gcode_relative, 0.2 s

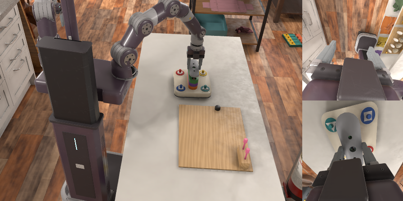R 375 -505 150, -1 0 -100, -18 98 0, 54. L 435 353 288, 0 0 -100, 0 -100 0, 94. Base. Camera -1220 -593 1219, 75 16 -64, 22 -98 1

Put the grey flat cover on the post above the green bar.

T1 G91 G1 X12.5 Y1.9 Z-10.5 A-0.2 B0.0 C0.7 S45.0
T2 G91 G1 X0.4 Y0.1 Z-0.2
